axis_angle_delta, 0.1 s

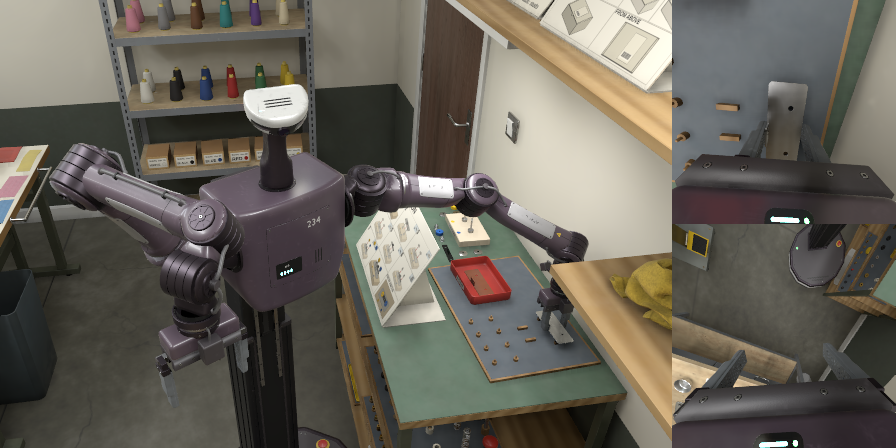R 396 -346 497, 0 0 -100, 0 100 0, 110. L 379 686 33, 0 0 -100, 42 91 0, 47. Base. Camera 1069 -586 1238, -67 50 -55, 60 80 -1

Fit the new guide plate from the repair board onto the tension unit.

right position: -0.1 0.0 0.0; rotation: 0.59 -0.81 0.00 0.1
left position: -0.1 -0.2 3.6; gripper: 3.8
base: 0.0 0.0 0.0
